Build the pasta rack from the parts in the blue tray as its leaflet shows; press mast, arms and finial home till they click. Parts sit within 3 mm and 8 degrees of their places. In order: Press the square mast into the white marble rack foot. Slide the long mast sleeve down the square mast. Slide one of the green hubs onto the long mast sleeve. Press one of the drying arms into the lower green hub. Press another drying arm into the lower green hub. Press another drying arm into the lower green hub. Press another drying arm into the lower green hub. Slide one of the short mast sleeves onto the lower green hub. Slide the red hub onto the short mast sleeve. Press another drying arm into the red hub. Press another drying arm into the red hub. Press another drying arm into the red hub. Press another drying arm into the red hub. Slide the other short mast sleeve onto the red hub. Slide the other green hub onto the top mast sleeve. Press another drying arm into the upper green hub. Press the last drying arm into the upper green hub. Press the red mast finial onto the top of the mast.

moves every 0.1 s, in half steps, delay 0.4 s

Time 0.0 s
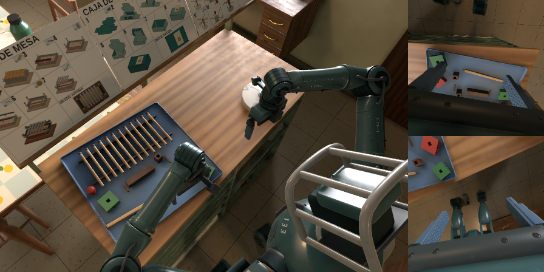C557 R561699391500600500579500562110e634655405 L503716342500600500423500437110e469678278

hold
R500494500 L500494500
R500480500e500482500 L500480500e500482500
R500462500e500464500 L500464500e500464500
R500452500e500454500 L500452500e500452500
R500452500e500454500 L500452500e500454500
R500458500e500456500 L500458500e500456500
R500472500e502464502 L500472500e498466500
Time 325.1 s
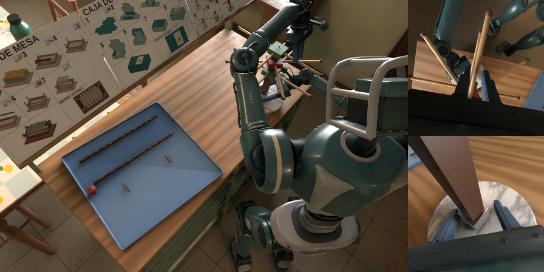C557 R584766485415553493492500600067e673724429 L602694470522596481435500424022e543662427

L396500438496430491500
L394500438496430491500e366512396
L394500440498430491500
L392502440498430489500
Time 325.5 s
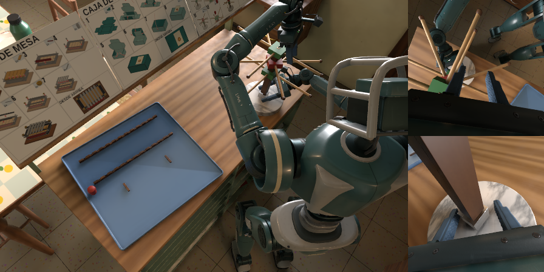C557 R584766485415552493492500600067e673724429 L591687461530595487460500409044e525661421

L389504441500430490500
L389510445500430492500
L388514449501430494500
L385520451503428496500
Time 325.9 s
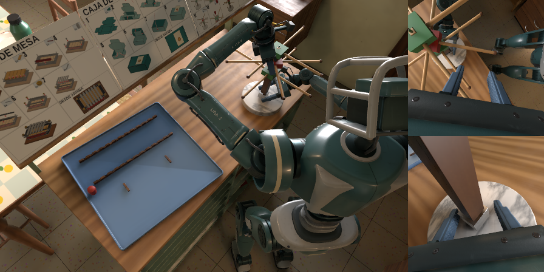C557 R584766485415553493492500600067e673724429 L570687447539592503509500400046e497664401

L383526452502428498500
L383532454502430498500
L380540458502430500500
L378546459500430500500e516544379
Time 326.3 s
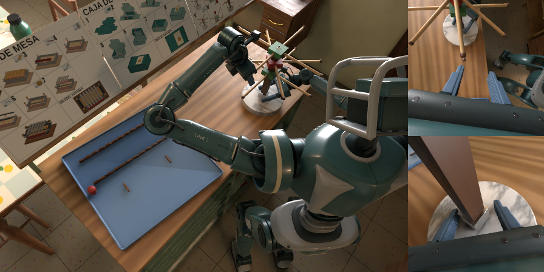C557 R584766485415553493492500600067e673724429 L548688434538589525556499417046e481671372

L377550461500430502500e523542393
L379556462500430502500e530536402
L379558462499430504500e534522413
L380560460499430504500e535516425
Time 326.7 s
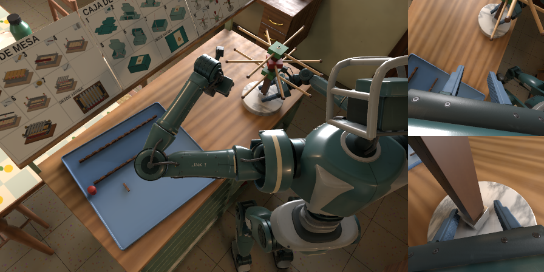C557 R584766485415553493492500600067e673724429 L523694423521588543590500455046e478680343

L380560458499430504500e534514433
L382560456500430502500e531508447
L385558453500428502500e527506458
L387554453502428502500
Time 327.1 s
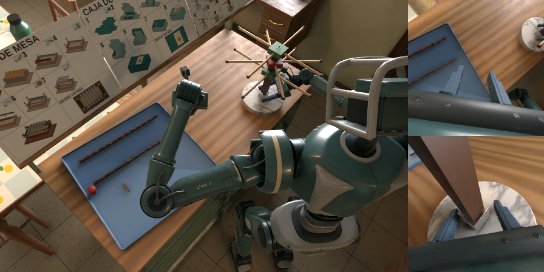C557 R584766485415553493492500600067e673724429 L499704414497588548600501504046e484687322

L390556449501428504500
L392554446499428504500e506498489
L397552445501430504500e503502496
L401552444501430504500e497500505
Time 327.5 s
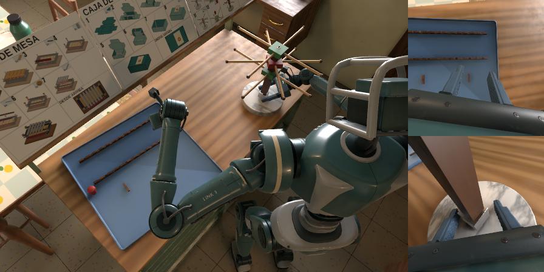C557 R584766485415553493492500600067e673724429 L475716403473587540585502553046e491689310

L403550444501430504500e491498513
L405550442501430504500e486500522
L406548440501428504500e482504527
L406548440501428506500e479502533
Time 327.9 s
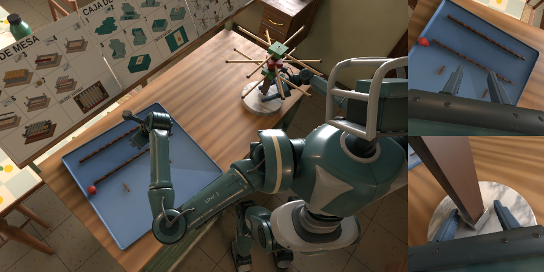C557 R584766485415552493492500600067e673724429 L455726392456586525554503584046e493689307

L408548441499430506500e473500546
L412548442499430506500e469496555
L421548447499436506500e470496557
L436552461497448504500e474498558
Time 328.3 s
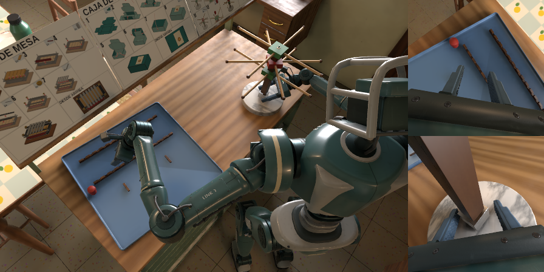C557 R584766485415553493492500600067e673724429 L436736378447585502506502600046e491689310

L456552475498464502500
L473546491500482502500
L488536500500494502500
L497520505
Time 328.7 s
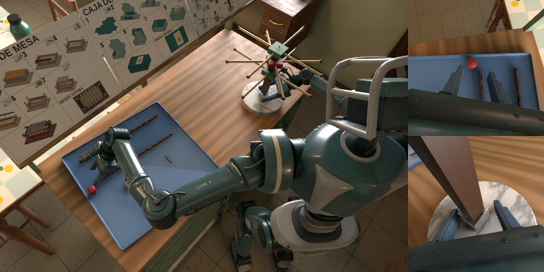C557 R584766485415553493492500600067e673724429 L416747363451583473452500588046e485688320

L499508506
hold
hold
hold
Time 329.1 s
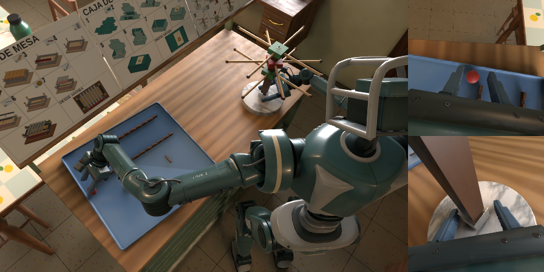C557 R584766485415553493492500600067e673724429 L410756359455582464438500578046e482688327

hold
L501500506
hold
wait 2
L500514502
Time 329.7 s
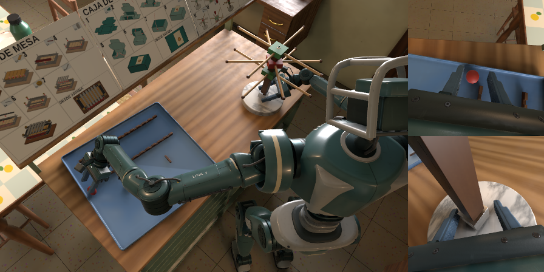C557 R584766485415553493492500600067e673724429 L409757359455582464438500578046e482688328

L500528500
L500536500
L500538502500498500500
L500538502
L499532504
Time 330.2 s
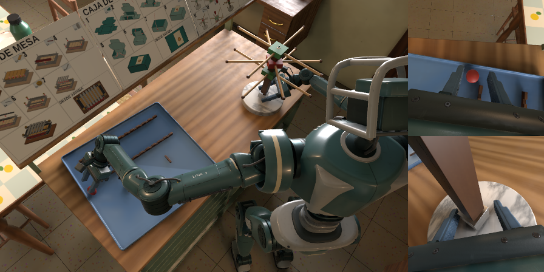C557 R584766485415553493492500600067e673724429 L410758359455582464438500578046e482688328

L499520504
hold
hold
L499500504498500500460
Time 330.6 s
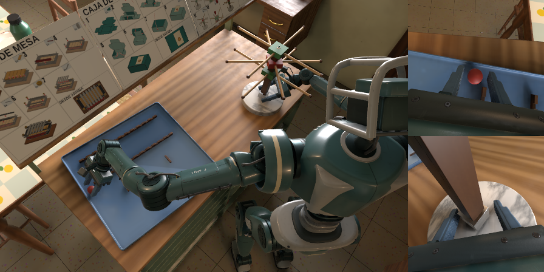C557 R584766485415553493492500600067e673724429 L410765358455582464437500578046e481687331

L499502504498500500460
L499502504500500500460
L500502502500500500463
hold
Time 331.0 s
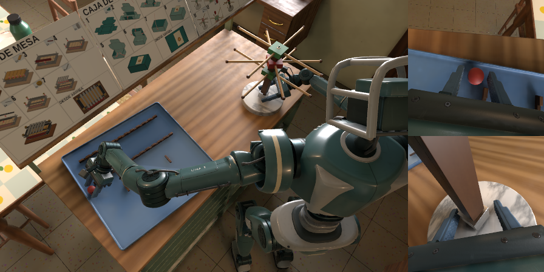C557 R584766485415553493492500600067e673724429 L410767358455582464437500578046e481687332

hold
hold
hold
hold
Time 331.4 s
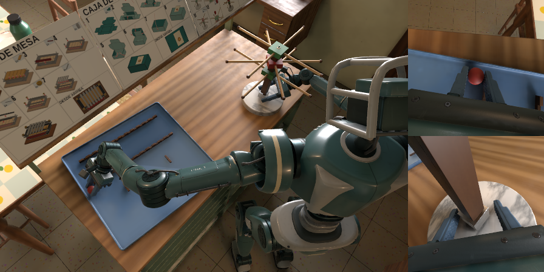C557 R584766485415553493492500600067e673724429 L410767358455582464437500578030e481687332

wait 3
L500484502
L501464504
L504438509498504498500
L511420516498510498500
L530416533500524498500
L551424551500538500500
L572434569498552498500
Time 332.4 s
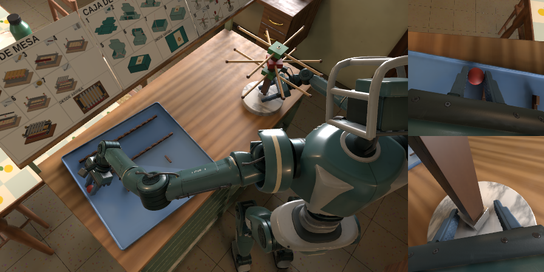C557 R584766485415553493492500600067e673724429 L410764358455582464437500578030e481687330

L584444582499560496500
L590450589499566496500e516502471
L594450590499566496500e513504478
L596450591499566496500e506500489
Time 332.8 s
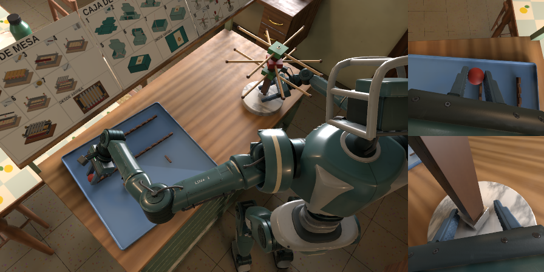C557 R584766485415553493492500600067e673724429 L414749362452583470447500585030e485687320

L598452591499564496500e500498498
L600454589499562496500e496502507
L600452589499558496500e490502520
L601454587498554498500
